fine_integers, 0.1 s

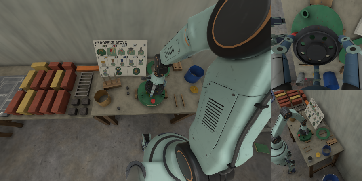R 386 75 143, 1 0 -100, 93 -38 1, 129, tips 0 -73 148, 62 35 149, -63 36 149. Base. Head 0 62. Camera 35 210 747, 46 0 -89, 0 -100 0
38618,7516,14298,26029,17470,34,12862,0,-7348,14846,6187,3532,14859,-6263,3593,14858,0,0,0,8,10877

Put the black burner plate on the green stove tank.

38784,8584,13668,25774,17964,100,11405,0,-5157,15138,3248,1918,15097,-3311,1945,15138,-8,3,-1,-9,10850
